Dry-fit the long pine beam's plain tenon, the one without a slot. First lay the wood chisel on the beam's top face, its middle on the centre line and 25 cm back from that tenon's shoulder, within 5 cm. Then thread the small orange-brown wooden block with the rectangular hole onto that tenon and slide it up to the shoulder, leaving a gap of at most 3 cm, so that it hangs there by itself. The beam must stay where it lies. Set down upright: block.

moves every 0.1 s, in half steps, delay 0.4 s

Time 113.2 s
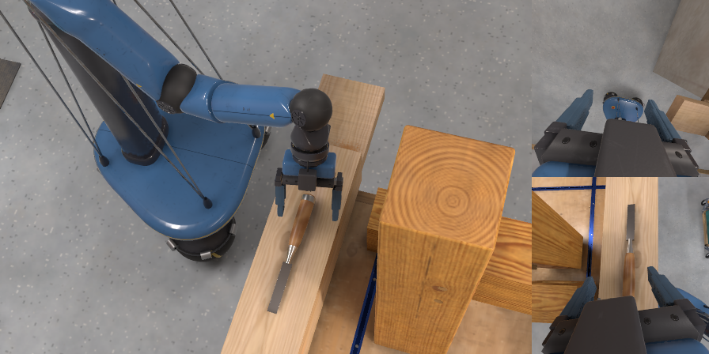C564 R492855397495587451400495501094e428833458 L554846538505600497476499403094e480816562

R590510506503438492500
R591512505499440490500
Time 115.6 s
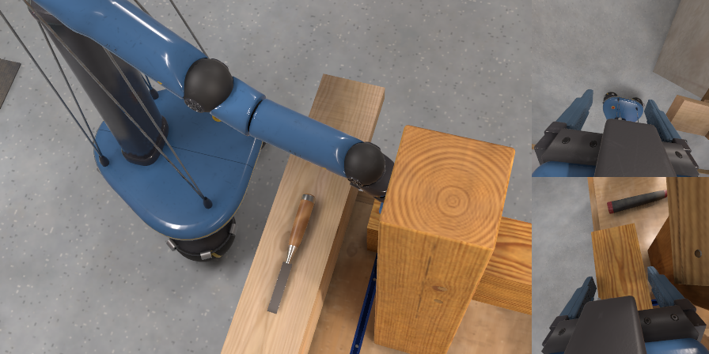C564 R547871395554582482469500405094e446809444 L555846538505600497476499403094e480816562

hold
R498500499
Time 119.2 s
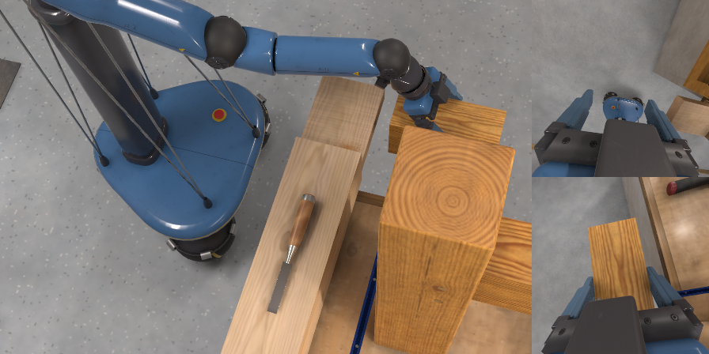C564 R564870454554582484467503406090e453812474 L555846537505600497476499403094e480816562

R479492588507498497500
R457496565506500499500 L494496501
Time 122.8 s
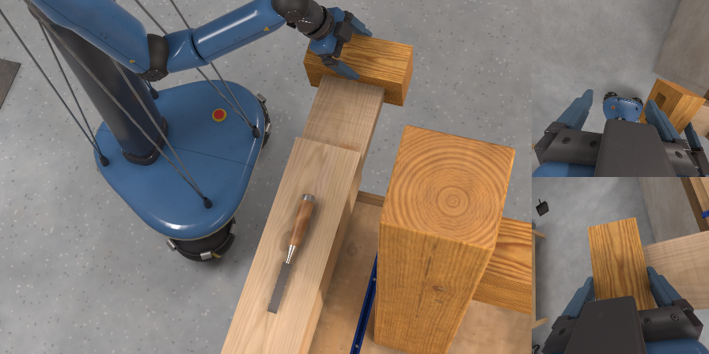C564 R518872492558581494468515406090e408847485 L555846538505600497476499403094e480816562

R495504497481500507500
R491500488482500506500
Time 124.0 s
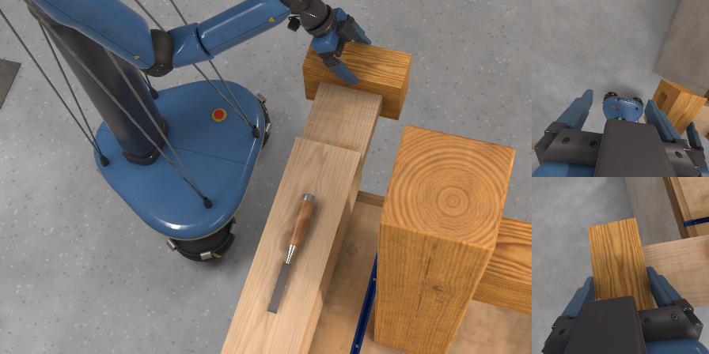C564 R517874489552583480468497405090e410846486 L555846538505600497476498403094e480816562

R473494437
R473494437
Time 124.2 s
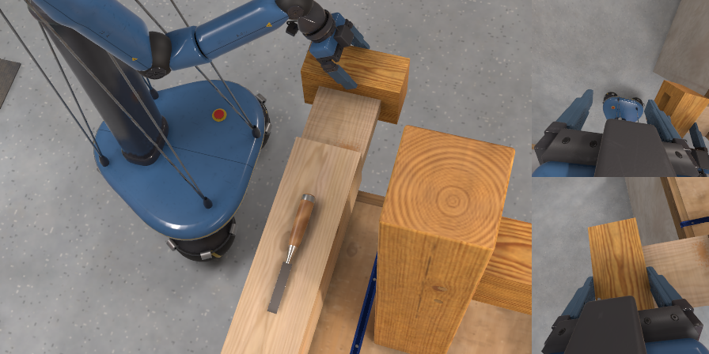C564 R516874484552583480468498405090e408847485 L555847538505600497476498403094e480816562

R473494437
R476494440
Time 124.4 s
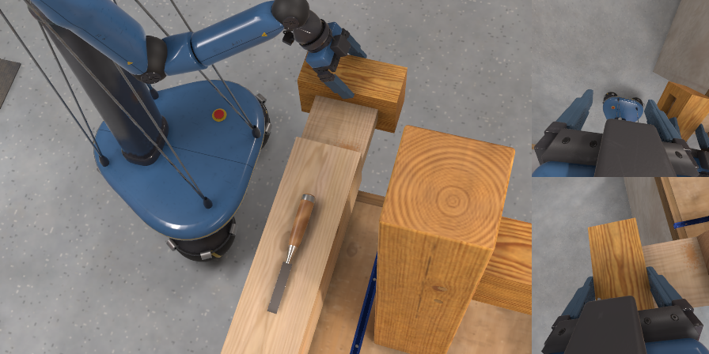C564 R514874478552583481467498405090e405848483 L555846538505600497476498403094e480816562

R477494446
R479496454
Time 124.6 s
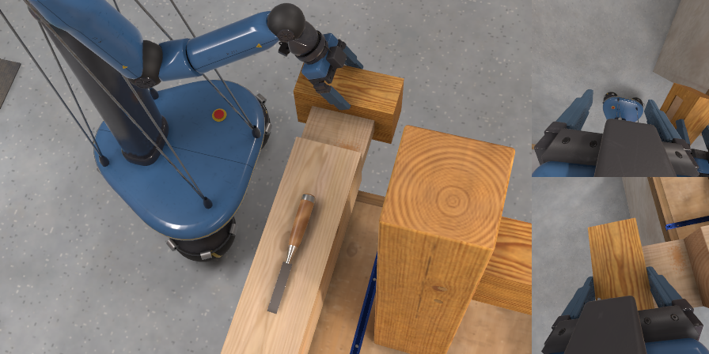C564 R511874471552583481467499405090e403848481 L555846538505600497476498403094e480816562

R483496466493500500500
R489496477
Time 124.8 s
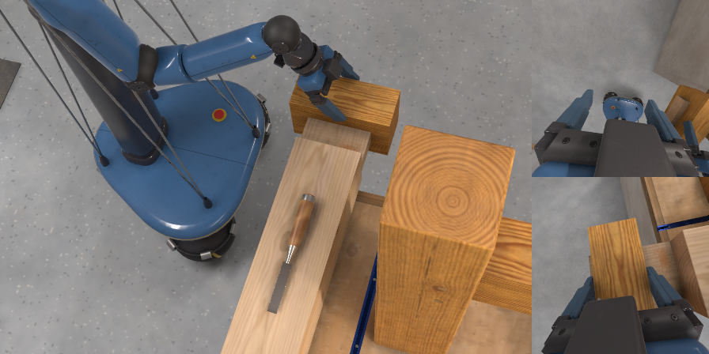C564 R509874464552583481467499405090e401849479 L555846538505600497476498403094e480816562

R491496488
hold
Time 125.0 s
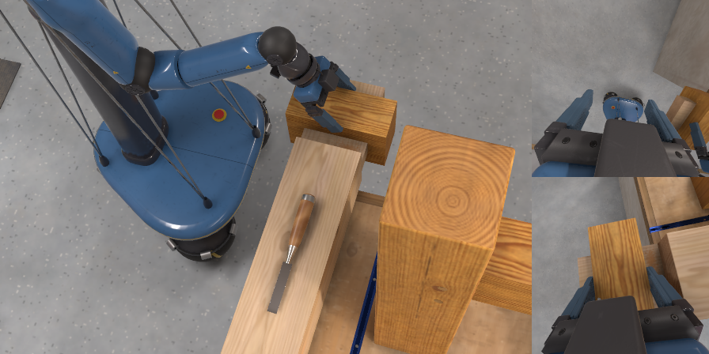C564 R507874459552583481467498405090e400849478 L555846538505600497476499403094e480816562

hold
hold
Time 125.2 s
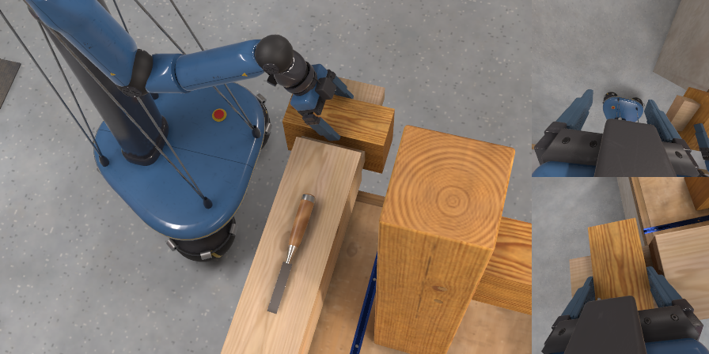C564 R506874456552583481468498405090e399849478 L555846538505600497476499403094e480816562

R497500498494500501514
R496500500497500501500
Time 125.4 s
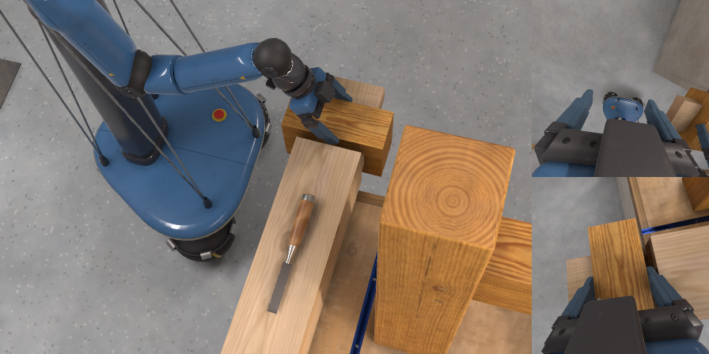C564 R506874455553583480468498405090e399849478 L555846538505600497476498403094e480816562

R497500501499500502500
R497498501500500500500
hold
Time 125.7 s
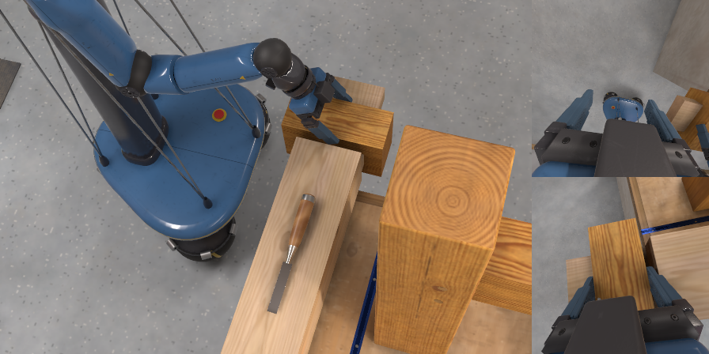C564 R506874455553583480468498405090e399849478 L555846538505600497476499403094e480816562

R498500503502500501500
R491490506
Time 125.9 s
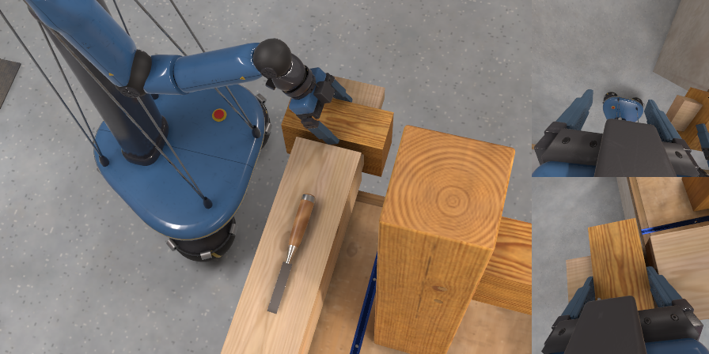C564 R506874455553583481468499405090e399849478 L555846538505600497476499403094e480816562

R484478507500500500500
R475462510
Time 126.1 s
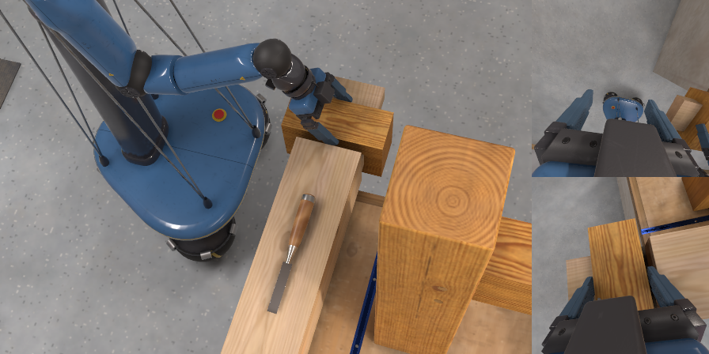C564 R505874454553583481467499405094e399849478 L555846538505600497476499403094e480816562

R465446511 L498498499
R458436514
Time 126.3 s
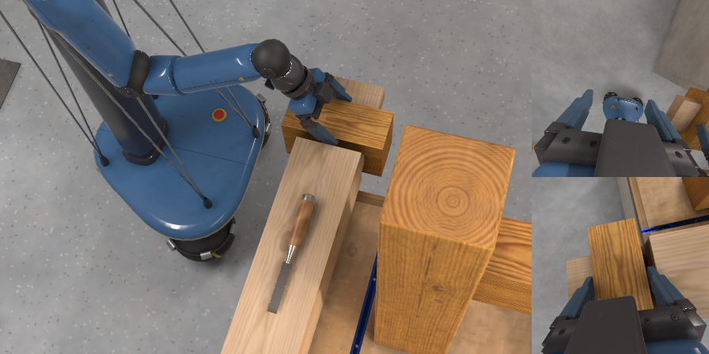C564 R505873455552583482467500405094e399849478 L555846538505600497476499403094e480816562

R456432515
R459436513
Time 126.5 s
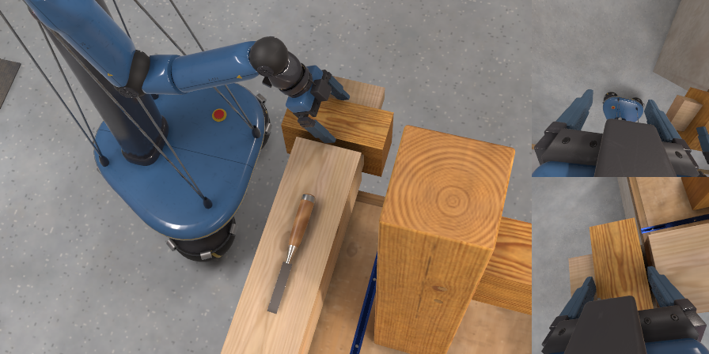C564 R503870456553583482467500405094e398850478 L555846538505600497476499403094e480816562

R465444511
R475460510
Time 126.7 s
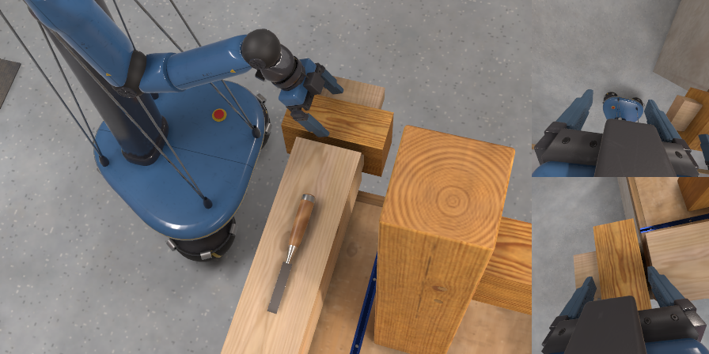C564 R499864457553583482467500405094e396850479 L555846538505600497476499403094e480816562

R484474507
R492488502
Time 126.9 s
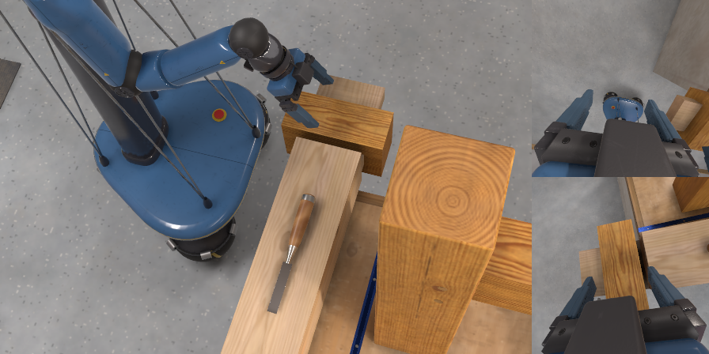C564 R494856459553583482468500405094e396850479 L555846538505600497476499403094e480816562

hold
hold
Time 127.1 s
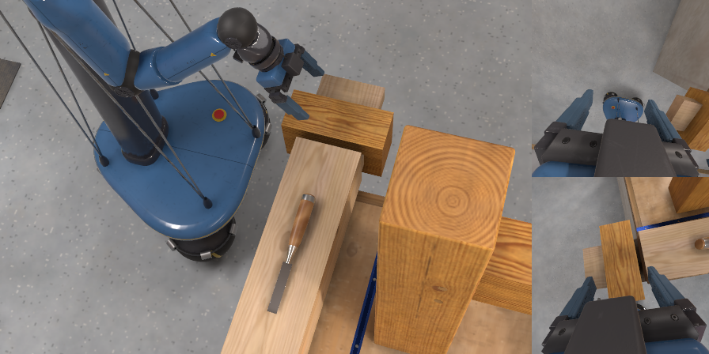C564 R490850460553583482467500405094e396850479 L555846538505600497476499403094e480816562

hold
R500498500
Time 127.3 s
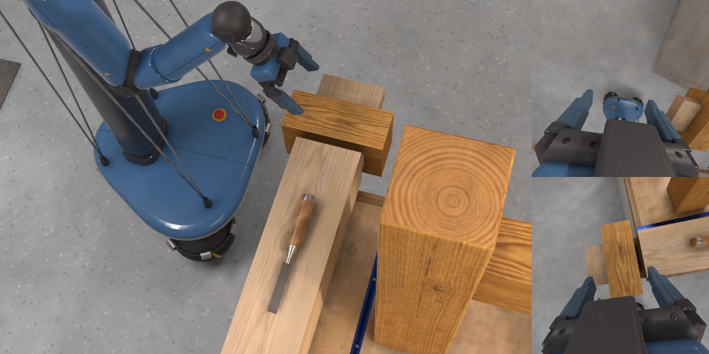C564 R489848461553583482467500405094e396850479 L555846538505600497476499403094e480816562

hold
hold
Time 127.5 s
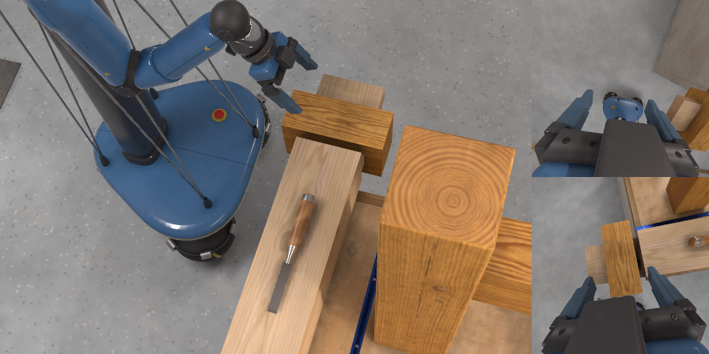C564 R489848461553583482467500405094e396850479 L555846538505600497476499403094e480816562

hold
hold
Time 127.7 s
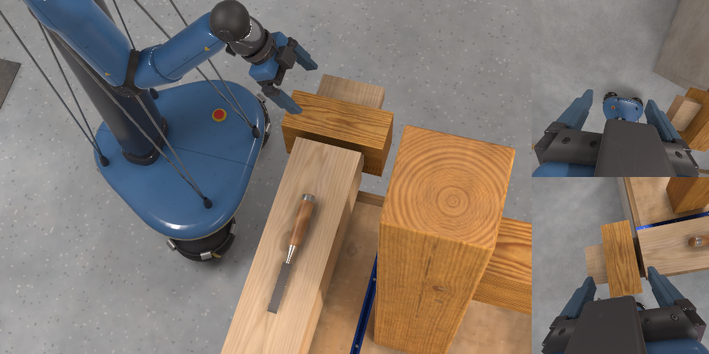C564 R489848461553583482467500405094e396850479 L555846538505600497476499403094e480816562

hold
hold
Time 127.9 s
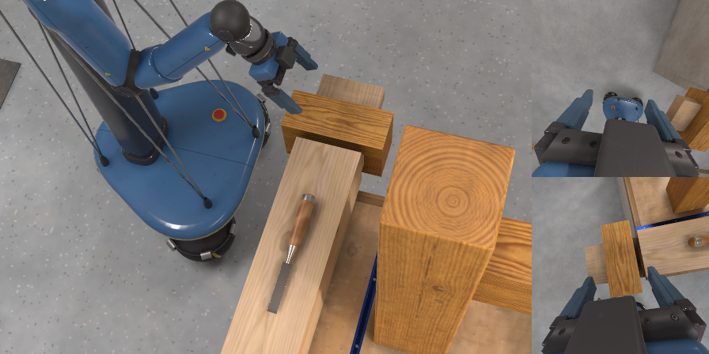C564 R489848461553583482467500405094e396850479 L555846538505600497476499403094e480816562

hold
hold
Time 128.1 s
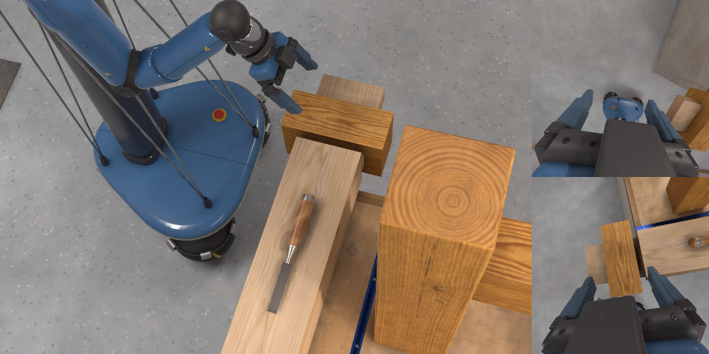C564 R489848461553583482467500405094e396850479 L555846538505600497476499403094e480816562

done
